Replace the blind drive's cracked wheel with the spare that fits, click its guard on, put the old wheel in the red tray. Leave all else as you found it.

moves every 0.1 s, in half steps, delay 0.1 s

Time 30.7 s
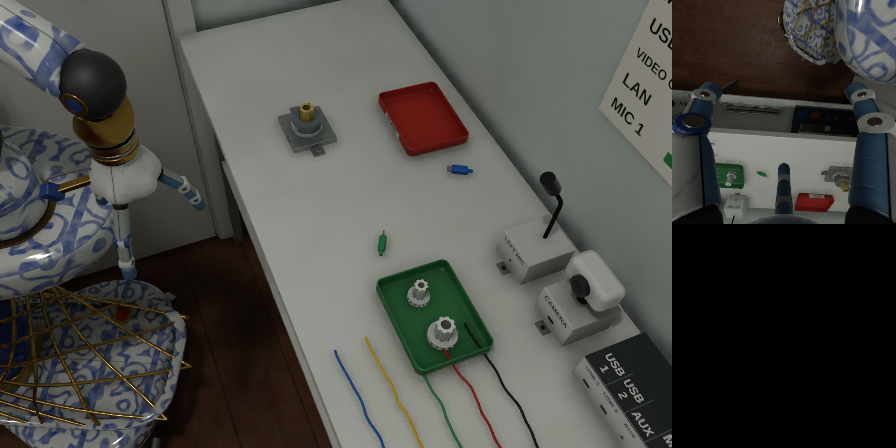C553 R434680384500600500507500600142t500418647i571541647m429541647e364583408

hold
B503500500
B510500500
B519500500
B528499500
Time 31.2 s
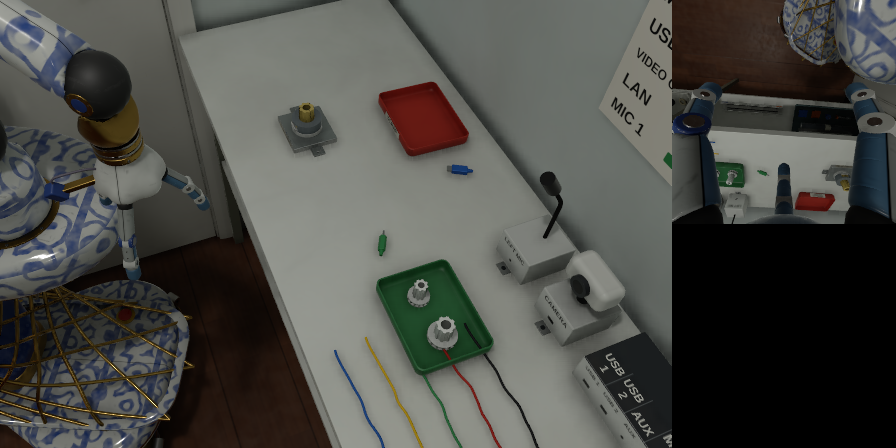C553 R436679383501600500507500600142t500418647i571541647m429541647e366583408

B535499499
B540499499
B543499500
B544499500
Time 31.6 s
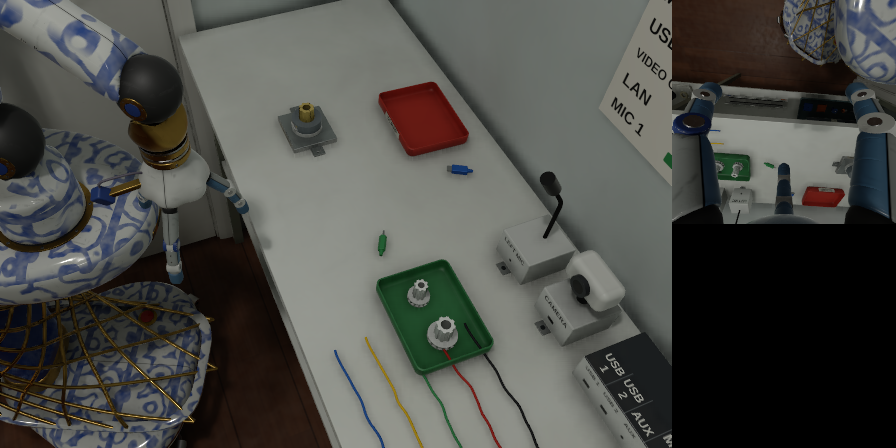C553 R452680382500600500507500600142t500418647i571541647m429541647e380583407

B542499499
B537500499
B531500500
B523500500
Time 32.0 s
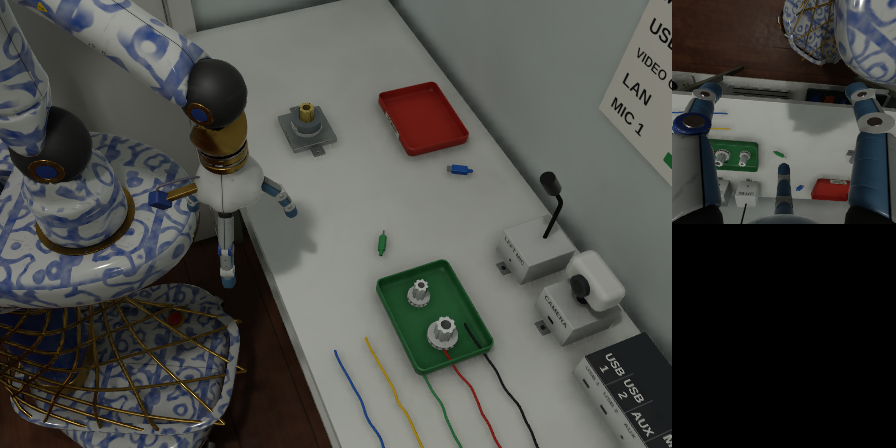C553 R469680380500600500508500600142t500418647i571541647m429541647e397583405

B514499500
hold
hold
hold
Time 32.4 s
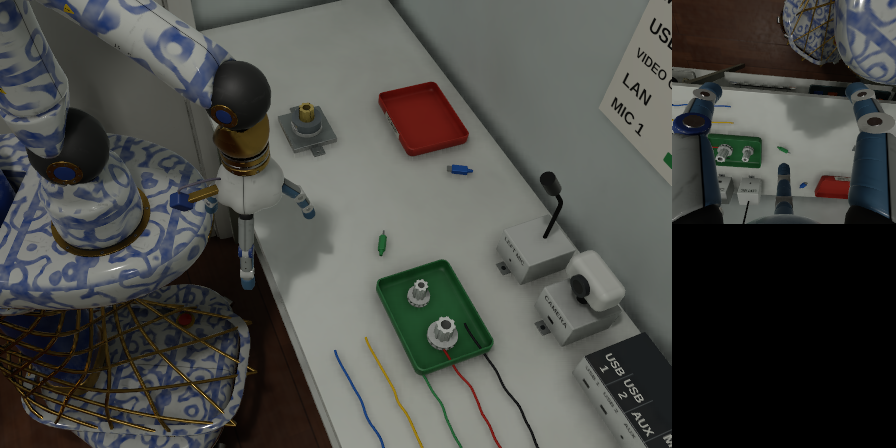C553 R474680380500600500508500600142t500418647i571541647m429541647e404583404

hold
hold
hold
R502502514t500505500i496498500m504498500
R505504531t500510500i491495500m509495500
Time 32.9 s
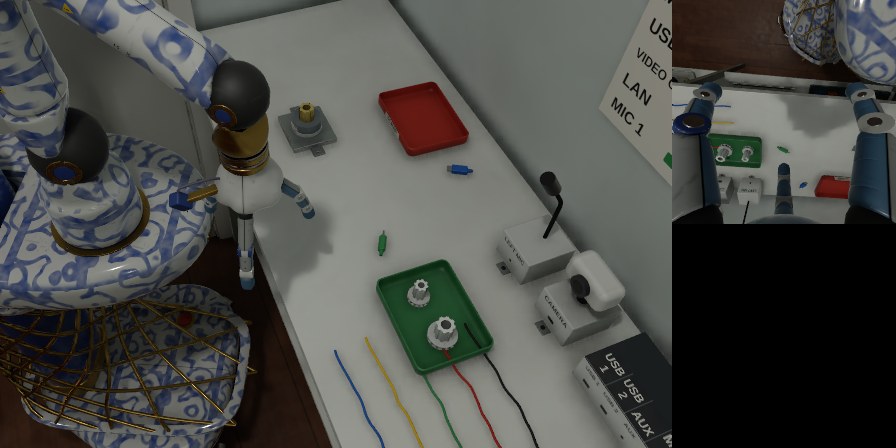C553 R474680380500600500508500600142t500418647i571541647m429541647e404583404

R510506560500502500500t500511500i490494500m510494500
R515508582t500510500i491495500m509495500
R517510599500502500500t500507500i491495500m509495500
R520510608500502500500t500506500i491495500m509495500
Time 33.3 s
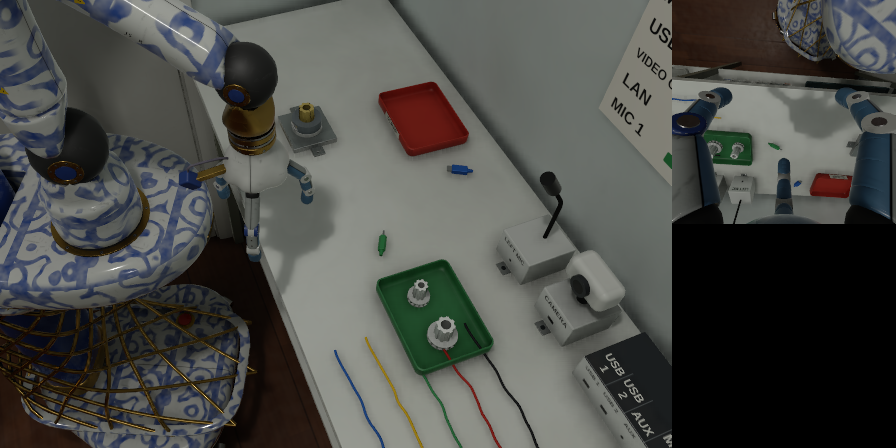C553 R476681392500600499509500600123t500430647i560535647m440535647e404583405

R520510611503504500500t500505500i491495500m509495500
R520512611t500506500i491495500m509495500
R520512611503502500500t500507500i492495500m508495500
R518512612t500508500i497498500m503498500
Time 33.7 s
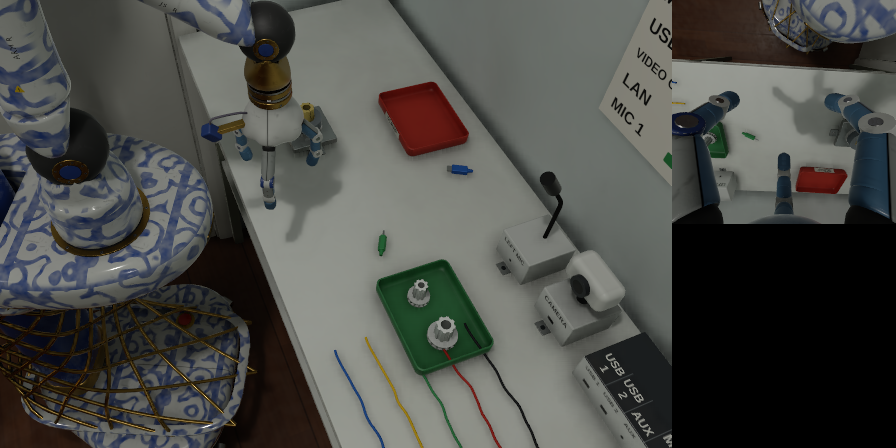C553 R480683415500600499511501599102t500438647i549529647m450529647e409583408

R518512612501502499500t500508500i497498500m503498500
R518512612501504499500t500501500i495497500m505497500
R520512611t500511499i479488496m521488496
R520512611503502500500t500501500i500500499m500500499
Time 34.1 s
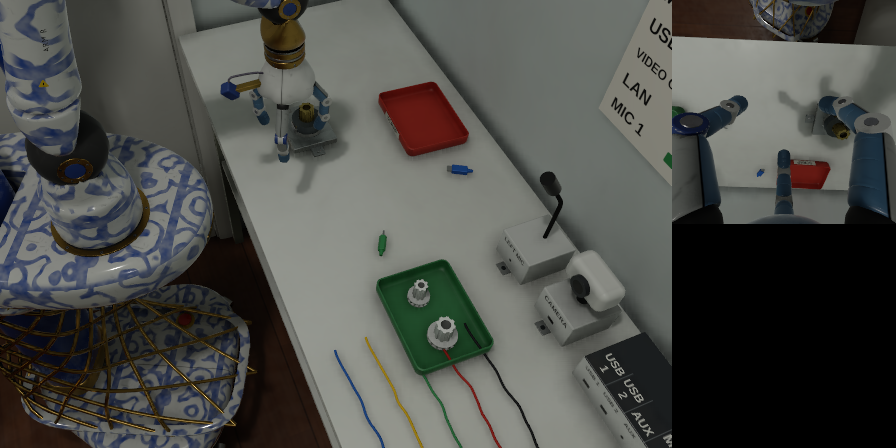C553 R484686439500600499513501599088t500446647i544526647m456526647e418584414

R520516611503504500500t500503500i500500499m500500499
R520522608t500498500i511506501m489506501
R519538595
R515548577501502499500
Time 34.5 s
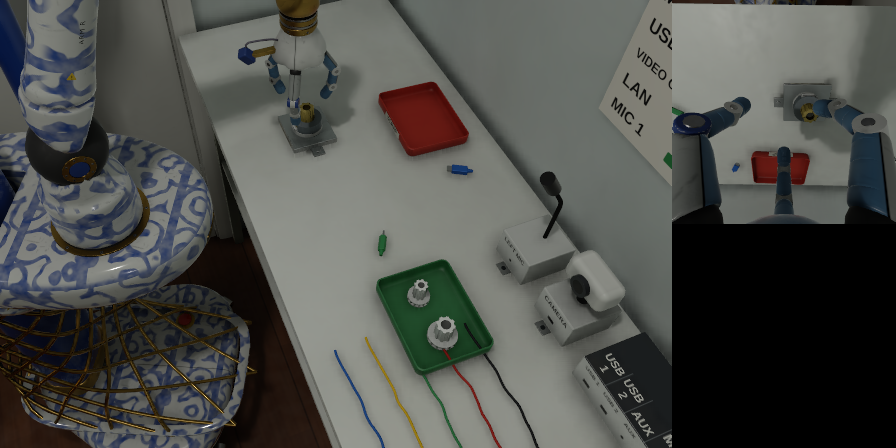C553 R489689462500600499515501599079t500450647i540523646m460523646e429587424

R510546551
R505534528
R503516511
R501504501
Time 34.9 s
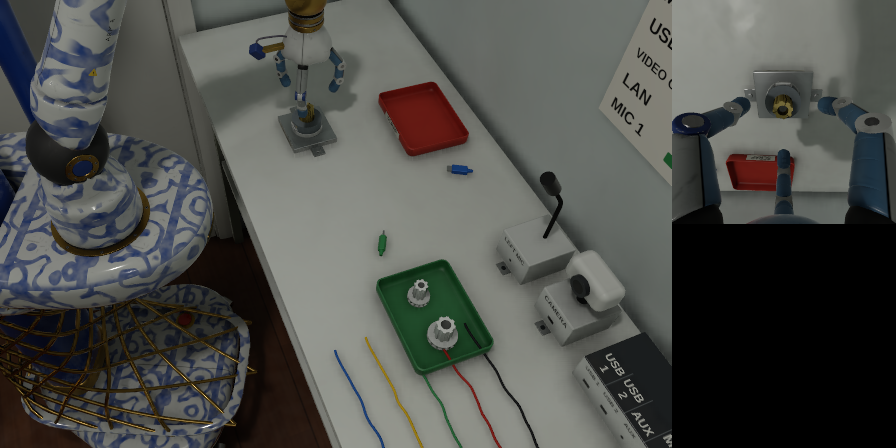C553 R491699474500600499516501599086t500449647i544525646m456525646e437592432

hold
hold
R500500500
hold
R499508499t500505500i495498500m505498500
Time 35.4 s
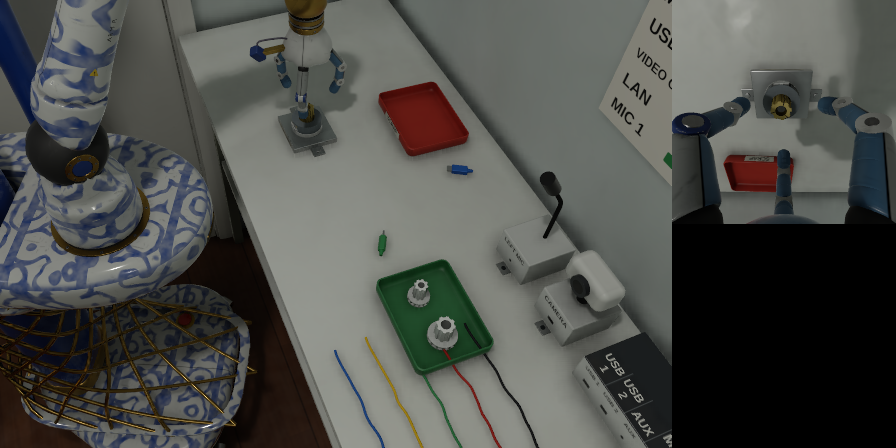C553 R491699475500600500516500599086t500449647i544525646m456525646e437592432

R497522494
R496540493t500505500i495498500m505498500
R496556493t500505500i496497500m504497500
R497556494t500502500i498498500m502498500e519516520
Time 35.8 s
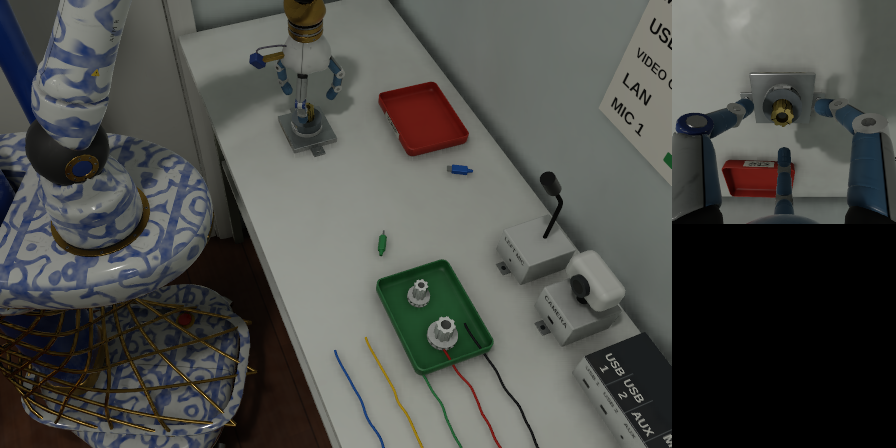C553 R490704474500600500516500599077t500454647i540524646m460524646e439593433

R497544497t500509498i488493498m512493498e514514517
R499526501t500502500i498499500m502499500e510508510
Rt500510498i489493498m511493498e504504504
Rt500497501i504502501m496502501
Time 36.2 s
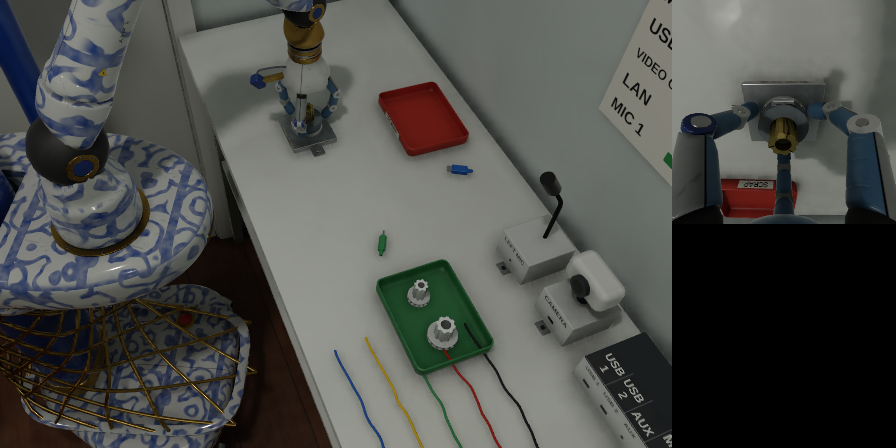C553 R490714473500600500516500599060t500461646i533519646m467519646e442596437

hold
Rt500502500i497499500m503499500
Rt500514497i484491496m516491496
Rt500522494i473485490m527485490
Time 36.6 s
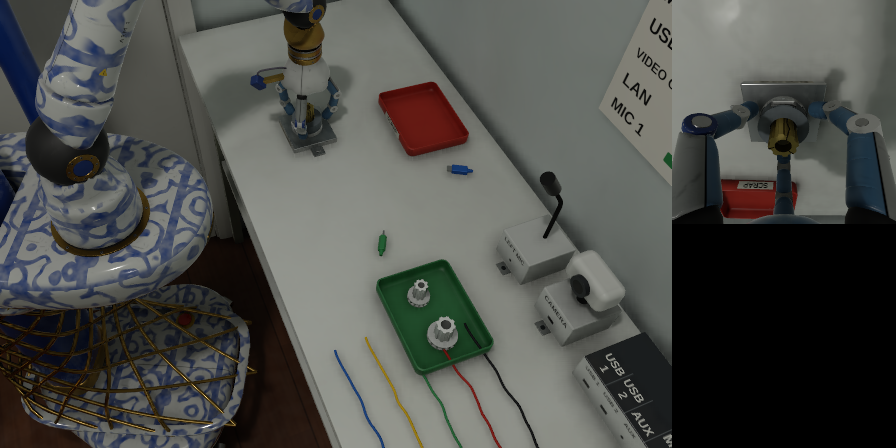C553 R490714473500600500516500599063t500460646i534520646m466520646e442596437

Rt500500501i500500501m501499500
Rt500507498i490494497m511494497
Rt500516495i480488492m521488492
Rt500521492i474485487m527485487
Ri474485488m526485488
Rt500520493
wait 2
R499492499
R499484499
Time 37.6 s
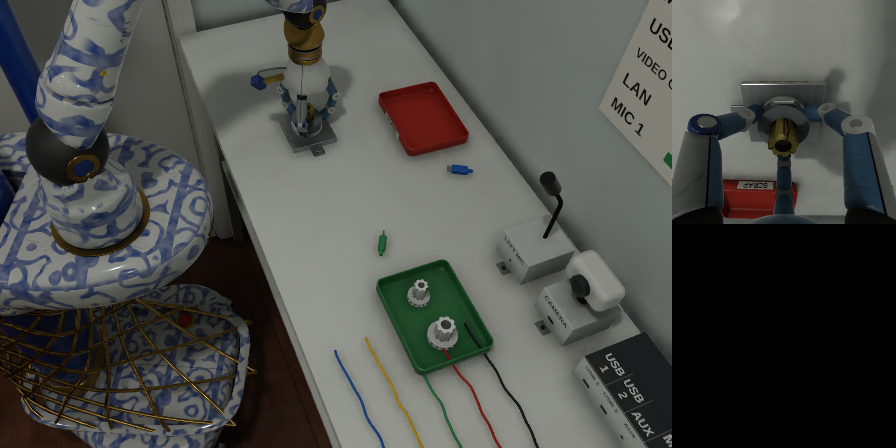C553 R490714473500600500516500599051t500466646i528517646m471517646e442596437

R499474499
R501468499
R501460499
R500454500
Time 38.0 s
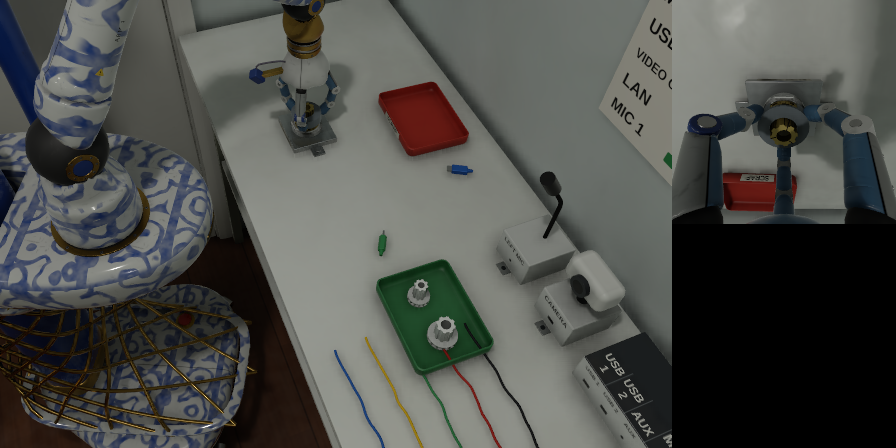C553 R490709473500600500516500599051t500466646i528517646m471517646e440595435

R500460500
R500470500
R500484500
hold
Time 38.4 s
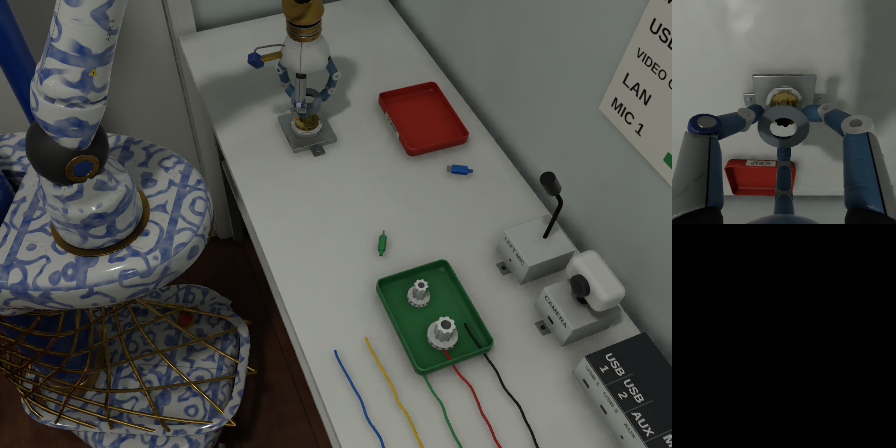C553 R490701473500600500516500599051t500466646i528517646m471517646e436592432

hold
hold
R490498510
R477498519
R455500537
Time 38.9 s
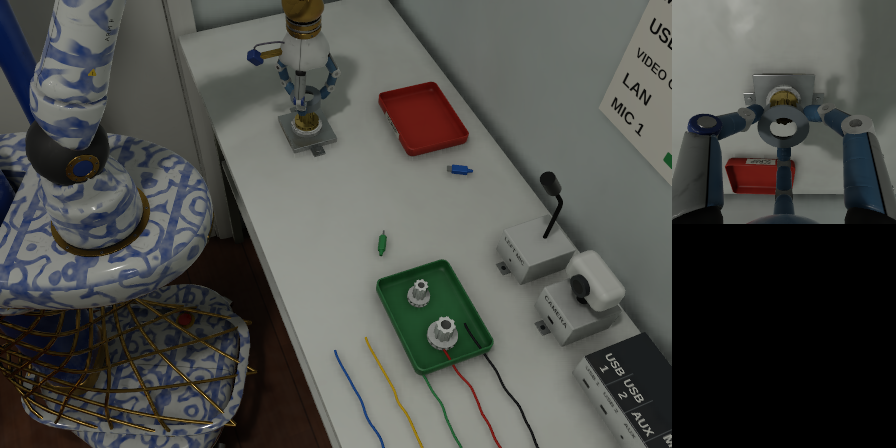C553 R489700474500600500516500599051t500466646i528517646m471517646e436592432

R436502552
R425504563
R423512564
R436542552
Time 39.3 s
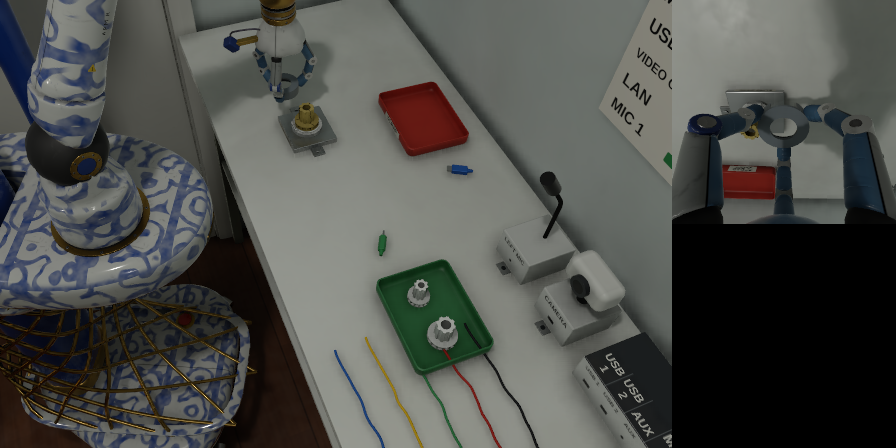C553 R477700484501600500516500599051t500466646i528517646m471517646e432591435

R455570537
R478574518
R491562505
R499540499
